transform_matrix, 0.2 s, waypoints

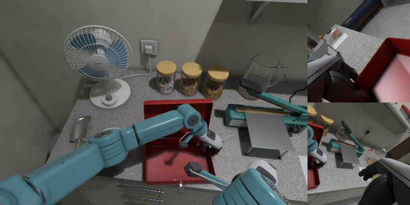R 476 6 312, 0 0 -100, 100 0 0, 96, tips 15 -12 123, 21 106 124, 4 106 125. L 636 168 21, 1 0 -100, -62 78 -1, 0, tips 17 -39 123, 23 -55 126, 3 -50 124. Camera 252 19 762, 39 51 -77, 79 -61 -1
right matrix: 0.000 1.000 0.000 0.476 1.000 0.000 0.000 0.006 0.000 0.000 -1.000 0.312; gripper: 0.096; thumb: 0.015 -0.012 0.123; index: 0.021 0.106 0.124; middle: 0.004 0.106 0.125
left matrix: -0.782 -0.623 0.009 0.636 -0.623 0.782 -0.003 0.168 -0.005 -0.008 -1.000 0.021; gripper: 0.000; thumb: 0.017 -0.039 0.123; index: 0.023 -0.055 0.126; middle: 0.003 -0.050 0.124

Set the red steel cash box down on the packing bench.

right matrix: 0.000 1.000 0.000 0.477 1.000 0.000 0.001 0.006 0.001 0.000 -1.000 0.312
left matrix: -0.783 -0.622 0.004 0.635 -0.622 0.783 -0.004 0.167 0.000 -0.006 -1.000 0.023; thumb: 0.017 -0.038 0.123; index: 0.024 -0.057 0.126; middle: 0.002 -0.052 0.124
